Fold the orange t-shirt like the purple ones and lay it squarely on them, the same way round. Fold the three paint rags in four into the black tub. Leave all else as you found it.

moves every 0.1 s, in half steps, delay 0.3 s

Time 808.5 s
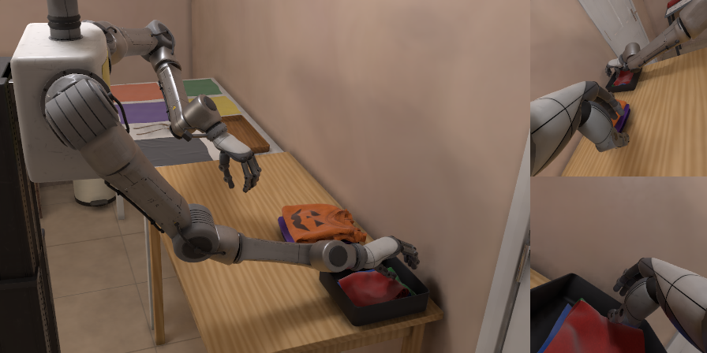C526 R597720577560577523572436527037t514525634i525577636m507577636r489578632e468676539 L490692631512599493413514547035t514475634i525424635m506424635r489423631e419614716

hold
hold
R498496496
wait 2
R498490496498500501500t500499500
R500480496499500503500
R499472494498500505500t500498500i500501500m500501500r500501500
R494470494498500508500t500499500
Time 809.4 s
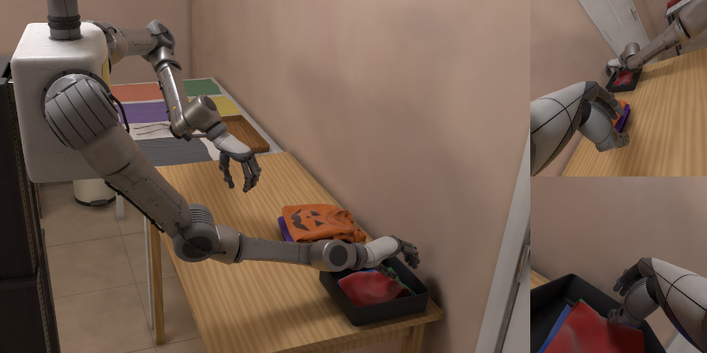C526 R597720577560577523572436527037t514525634i525577636m507577636r489578632e468676539 L490692631512599493413514547035t514475634i525424635m506424635r489423631e419614716

R492470493496500509500t500498500i500502500m500502500r500502500
R490468494497498511500t500499500i500501500m500501500r500501500
R489468497497498511500t500497500i500503500m500503500r500503500e530494429
R489470497497500511500t500499500i500501500m500501500r500501500e528490444
R485468494497500511500t500497500i500503500m500503500r500503500e524488453
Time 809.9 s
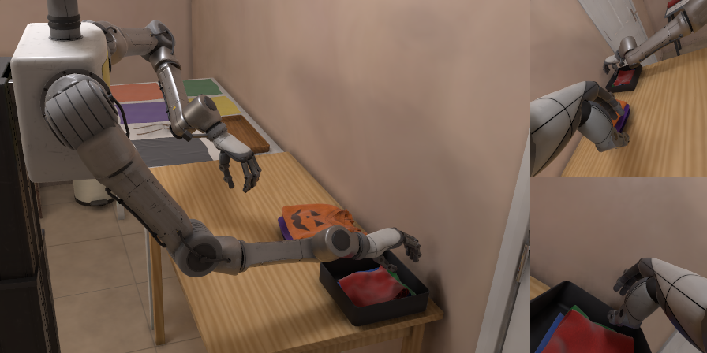C526 R596713576556581520576441528039t514523634i525579636m507579636r489579632e470679526 L490692631512599493413514547035t514475634i525424635m506424635r489423631e419614716

R482468492496498514500t500499500i500501500m500501500r500501500e520488457
R475470488496498514500t499497500i500503500m500503500r500503500e516490459
R470470487494500515500t500499500i500501500m500501500r500501500
R465470485495500516500t499496500i500503500m500503500r500503500
R461468483495500516500t500499500i500501500m500501500r500501500
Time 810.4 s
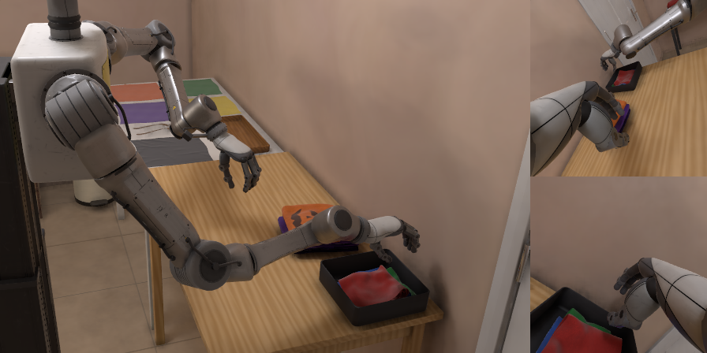C526 R593706575547587517581450530046t514520634i525582636m507582636r488582632e475677511 L490692631512599493413514547035t514475634i525424635m506424635r489423631e419614716

R460470481494500515500t499497500i500503500m500503500r500503500
R460470481494498515500t500499500i500501500m500501500r500501500
R460474481494498515500t499496500i500504500m500504500r500504500
R460476481494500515500t500499500i500501500m500501500r500501500
R462480480496500514500t499497500i500503500m500503500r500504500
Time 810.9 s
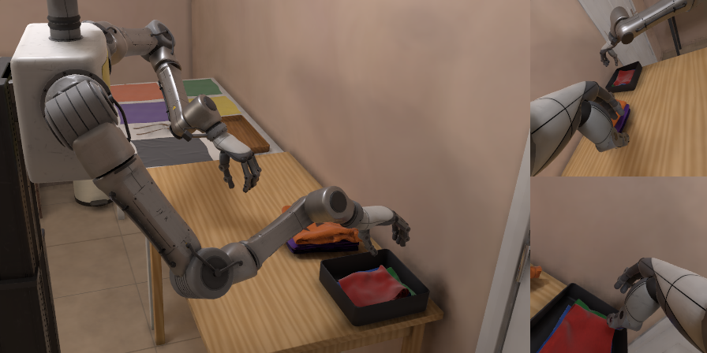C526 R583699571534593513587463532052t513517634i525585636m507585636r488585632e476676501 L490692631512599493413514547035t514475634i525424635m506424635r489423631e419614716

R463480477495500512500t500499500i500501500m500501500r500501500
R461480474495500512500t500497500i500503500m500503500r500503500
R458480473495500512500t500499500i500501500m500501500r500501500e500494475
R457482471497500511500t500497500i500503500m500503500r500503500e497494474
R456482469497502511500i500502500m500502500r500501500e495498478
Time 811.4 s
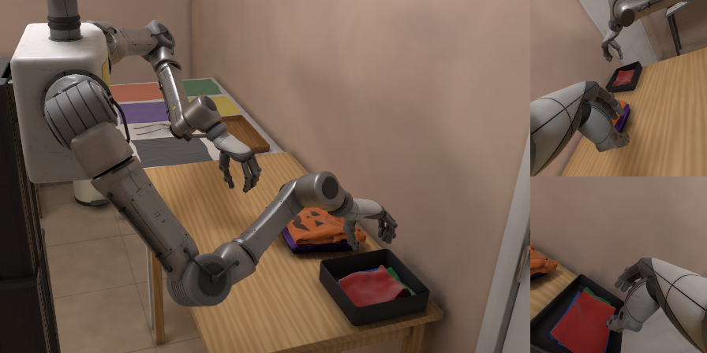C526 R571693566523597508591476535059t512513634i525588636m507588636r488589632e476676494 L490692631512599493413514547035t514475634i525424635m506424635r489423631e419614716

R459484470497502511500t500497500i500503500m500503500r500502500
R462484473497500511500r500502500
R466486475496500509500
R470490478498500508500t500499500i500501500
R478492480498500505500
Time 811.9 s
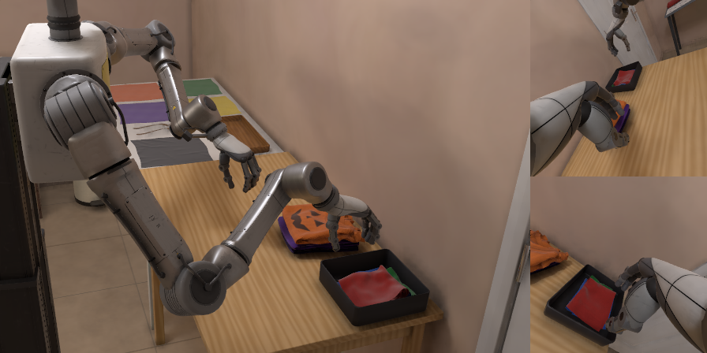C526 R559689558513599505593486535066t512510634i525592636m507592636r488592632e473676487 L490692631512599493413514547035t514475634i525424635m506424635r489423631e419614716

R483494486497500504500
R492496493
hold
R499498498
hold
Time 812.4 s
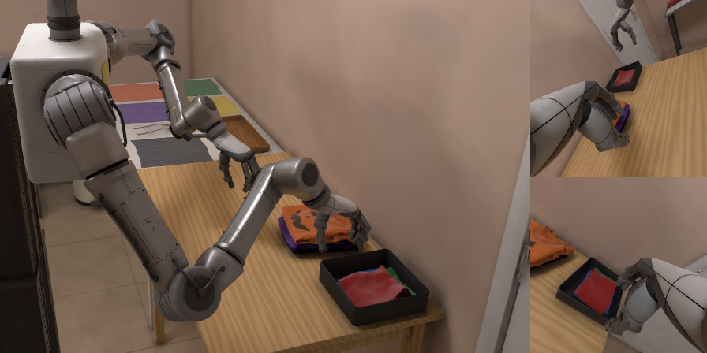C526 R552687553507600502593492536068t512509634i525593636m507593636r488594632e471676483 L490692631512599494413514547035t514475634i525424635m506424635r489423631e419614716

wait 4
R497500499
hold
hold
R499498498
R495496496t500499500i500501500m500502500r500502500 L496496500t500502500i500498500m500498500r500498500
R489494492 L491494505
R480492488502500499500t500497500i500503500m500503500r500503500 L487492509500498500500t500503500i500497500m500497500r500497500
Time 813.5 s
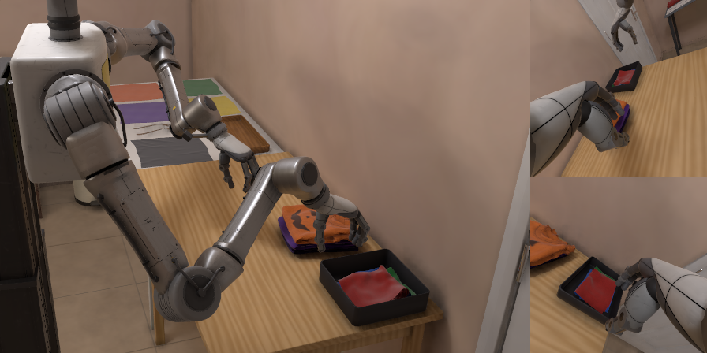C526 R551687553507600502593493536068t512509634i525593636m507593636r488594632e471676483 L490692631512599494413514547035t514475634i525424635m506424635r489423631e419614716

R474490485 L484490513500496500500t499503500i500496500m500497500r500496500
R469488481t499496500i500504500m499503500r500503500 L480488518499496498500r500497500
R467488477501500497500 L477488521499496498500t499505500i500495500m500495500r500495500
R462488475t499496500i500504500m500504500r500504500 L477486524502496499500t500502500i500498500m500498500r500498500
R459484475 L475484525500496500500t499505500i500496500m500496500r500496500
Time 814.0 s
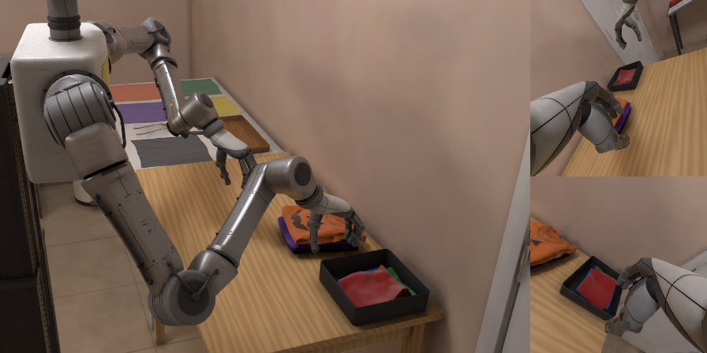C526 R547685551507600503593492536074t511506634i525596636m507596636r488597632e469676481 L488691633512599493412514545042t514478634i525420635m507420635r489419632e416612717

R458484473502500499500t499495500i500504500m500505500r500505500 L472484524499496498500t500502500i500499500m500499500r500499500
R455484472501500497500 L471484527499494498500t499505500i500496500m500495500r500496500
R454484470t499496499i500504499m500505499r501505500 L471484527500494500500t500502500i500498500m500498500r500498500
R455484472 L471484527500496500500t499504500i500495500m500495500r500495500
R456484474502500499500t499496500i500505500m500505500r500504500 L473484526499496498500t500502500i500498500m500498500r500498500
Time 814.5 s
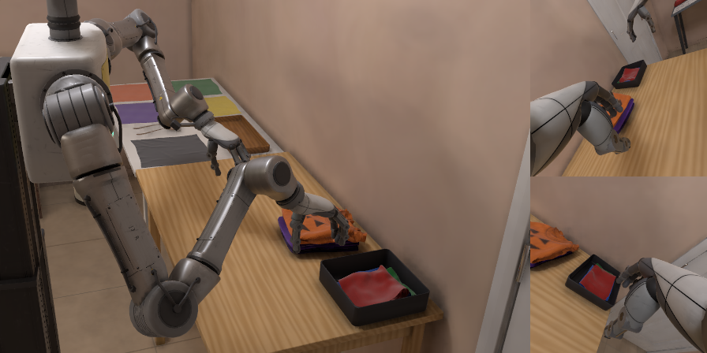C526 R537682544510599504593490535087t510499634i525602636m506602636r488603632e461678474 L481687640514599494410515541052t513483634i525415635m507415635r489414632e405607720

R458484473 L475484525499494498500t499504500i500495500m500496500r500496500
R459486475499500498500m500501500 L474484523t500502500i500498500m500498500r500498500
R463488477499500498500t500498500i500502500m500502500r500503500 L476486522500496500500t499505500i500495500m500495500r500495500
R470490482t500497499i500503500m500504500r500504500 L482490517t500502500i500498500m500498500r500498500
R481492485 L488492511500498500500t499505500i500495500m500495500r500495500
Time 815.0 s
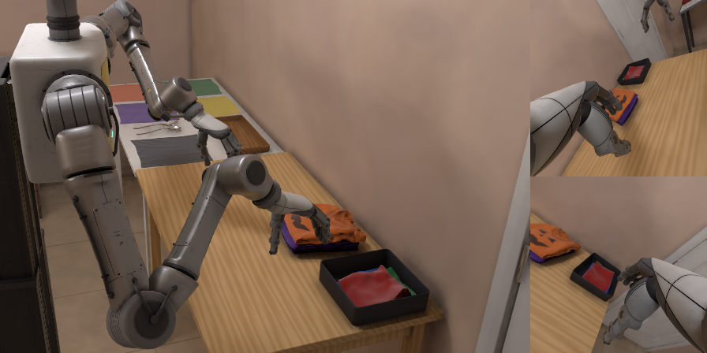C526 R525677537512599505593487535099t509494634i525609635m506609635r489609632e452679467 L474683648515599494408517537063t512489634i525409635m507409635r489409632e393600721

R492490493502500499500e485516522 L492494507t499507500i500493500m500493500r500493500
R495488496503500496500e456564615 L492496507500498500500t498510500i500491500m500491500r500490500
R489492492499500498500t500499500i500502499r500501499e429588705 L492496507t500502500i500499500m500499500r500499500
R484496491497502499500t500499500e437564739 L490494507t500502500i500499500m500498500r500499500
R480500493498502501500i500503499e454526725 L490494507499498498500t499504500i500496500m500496500r500496500
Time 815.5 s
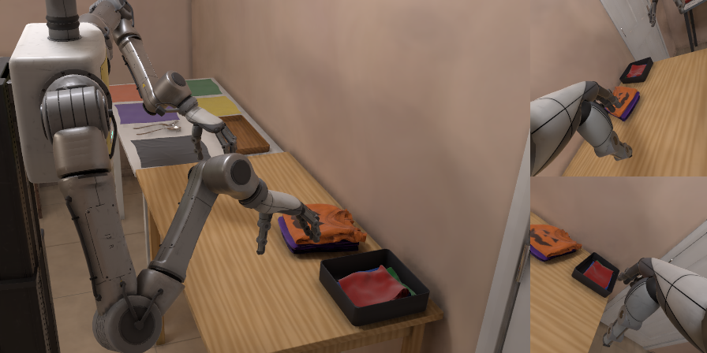C526 R520675534513599505592486535104t509491633i525610636m506612635r488612632e447680466 L471680652516599494408517535079t511496634i525401636m507401635r488401632e387594721

R486504496e479504641 Lt499508499i500491500m500491500r500491500
R494502497496500502500e496496552 Lt499509499i499491500m500490500r500490500
L499498494i499494499
hold
Lt500501500
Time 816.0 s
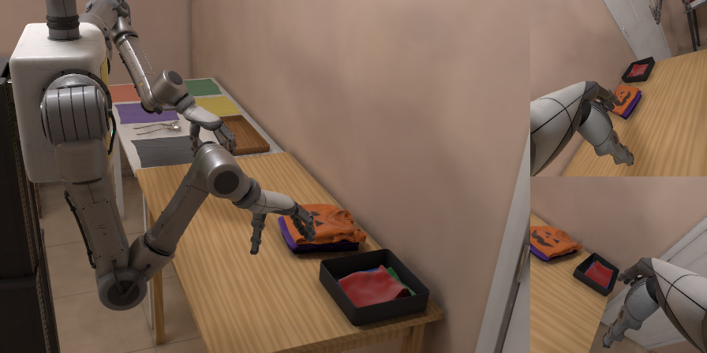C526 R516674533513599506593485535104t509490633i525610636m506612635r488613631e432693516 L469680654517598493407518533096t510505634i525392636m507393636r488392632e385592720

hold
hold
R500500500 L499498498
R499500498
hold
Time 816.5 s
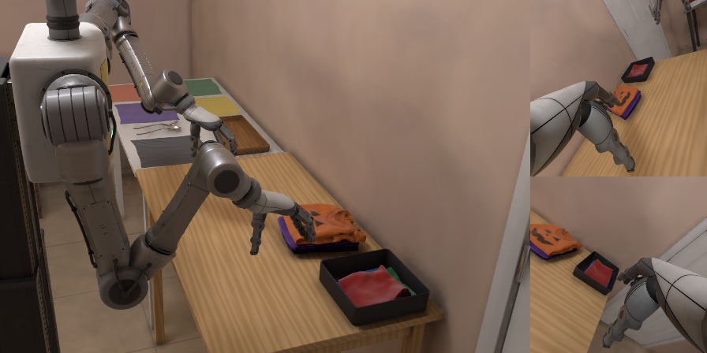C526 R516674532513599505593486535104t509490633i525610636m506612635r488613631e432693517 L469680654516598494407518533104t509510633i524391636m507388636r488387632e385592720

hold
hold
L497498499
hold
hold
hold
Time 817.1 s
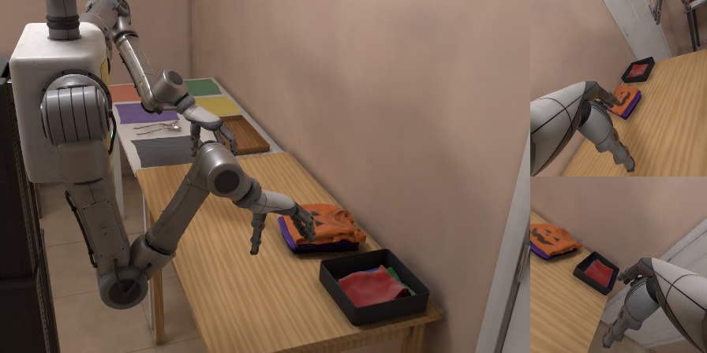C526 R516675532513599505593486535104t509490633i525610636m506612635r488613631e432693518 L469680654516598494407518533104t509510633i524391636m507388636r488387632e385592720

hold
hold
hold
hold
hold
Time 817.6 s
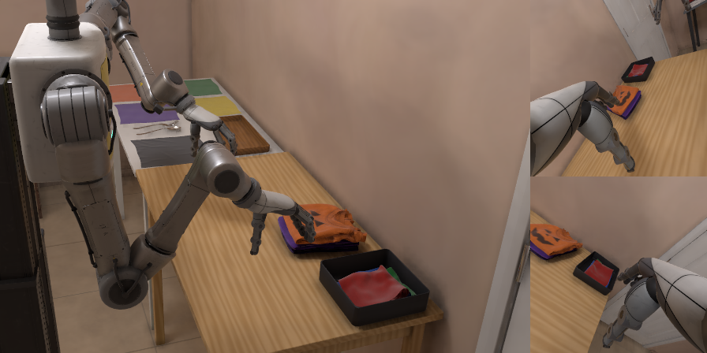C526 R516675532513599505593486535104t509490633i525610636m506612635r488613631e432693518 L469680654516598494407518533104t509510633i524391636m507388636r488387632e384592720

hold
hold
hold
hold
hold
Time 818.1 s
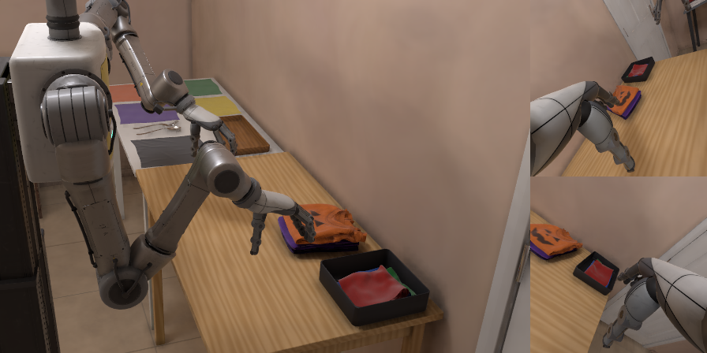C526 R516675532513599505593486535104t509490633i525610636m506612635r488613631e432693518 L469680654516598494407518533104t509510633i524391636m507388636r488387632e384592720

done
